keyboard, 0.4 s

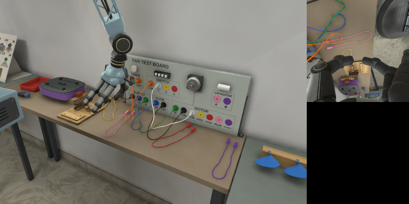R -178 448 892, -20 98 8, -62 -6 -79, 22, tips 0 -24 158, 30 125 157, 0 22 160, -30 125 157. Camera 601, 1 45 89, 100 -2 0

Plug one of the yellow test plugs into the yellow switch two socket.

> a39 f53 w49 k2 q11 l2
